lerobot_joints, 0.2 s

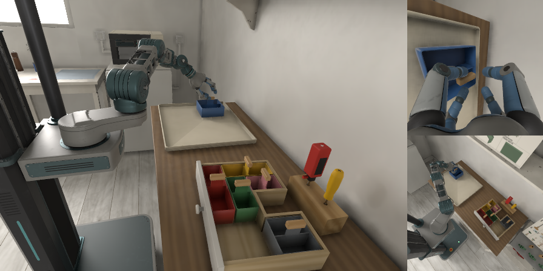R joints -17 -49 64 53 49 29 74, 658 483 133, 72 -1 -70, 49 -71 51, 49, tips 0 -34 158, 34 0 157, 0 34 158, -34 0 157. Torso joints 572. Base. Camera 267 -742 562, 25 84 -49, 97 -26 5
{"j1.pos": -17.1, "j2.pos": -49.4, "j3.pos": 64.4, "j4.pos": 53.2, "j5.pos": 49.1, "j6.pos": 29.1, "j7.pos": 74.0, "grip.pos": 30, "thumb_x.pos": 0.0, "thumb_y.pos": -34.1, "thumb_z.pos": 157.7, "index_x.pos": 34.2, "index_y.pos": 0.0, "index_z.pos": 157.3, "middle_x.pos": 0.0, "middle_y.pos": 33.6, "middle_z.pos": 157.7, "ring_x.pos": -34.4, "ring_y.pos": 0.0, "ring_z.pos": 157.5, "t1.pos": 571.9, "forward.pos": 0.0, "left.pos": 0.0, "turn_left.pos": 0.0}

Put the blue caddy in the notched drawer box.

{"j1.pos": -16.7, "j2.pos": -49.7, "j3.pos": 67.4, "j4.pos": 53.2, "j5.pos": 47.9, "j6.pos": 27.1, "j7.pos": 76.5, "grip.pos": 27, "thumb_x.pos": 0.0, "thumb_y.pos": -30.1, "thumb_z.pos": 156.7, "index_x.pos": 29.3, "index_y.pos": 0.0, "index_z.pos": 155.8, "middle_x.pos": 0.0, "middle_y.pos": 27.8, "middle_z.pos": 156.2, "ring_x.pos": -29.0, "ring_y.pos": 0.0, "ring_z.pos": 156.0, "t1.pos": 572.1, "forward.pos": 0.0, "left.pos": 0.0, "turn_left.pos": 0.0}
